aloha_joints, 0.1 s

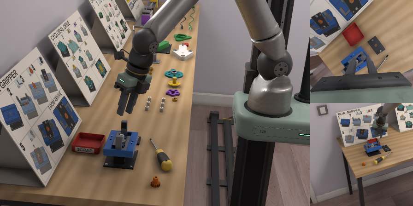R joints 74 24 17 110 -21 35 -99, 284 -466 142, 4 -25 -97, -83 54 -17, 30. Torso joints 492. Camera 1626 -270 765, -91 -7 -40, -10 99 4
[1.294, 0.421, 0.297, 1.916, -0.373, 0.617, -1.731, 0.27, 0.492]

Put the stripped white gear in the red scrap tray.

[1.245, 0.428, 0.313, 1.940, -0.544, 0.539, -1.904, 0.19, 0.492]
